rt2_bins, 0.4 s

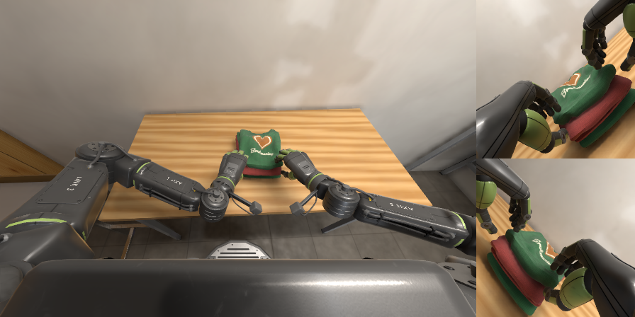R 398 -156 111, 48 19 -85, 76 39 52, 29, tips 15 25 124, 20 69 125, 4 69 125, -13 70 122, -28 71 109. L 401 -14 105, 51 -14 -85, -80 30 -53, 29, tips 15 -24 124, 21 -69 125, 4 -69 125, -13 -69 122, -28 -72 110. Base. Head 0 55. Camera 94 -2 597, 57 0 -82, 0 -100 0

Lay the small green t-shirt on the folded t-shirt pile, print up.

0 121 119 147 127 148 129 176 128 128 128 128 128 128 128 128 128 128 128 128 128 128 128 120 137 146 128 148 128 177 128 128 128 128 128 128 128 128 128 128 128 128 128 128 128 128 128 128 128 128
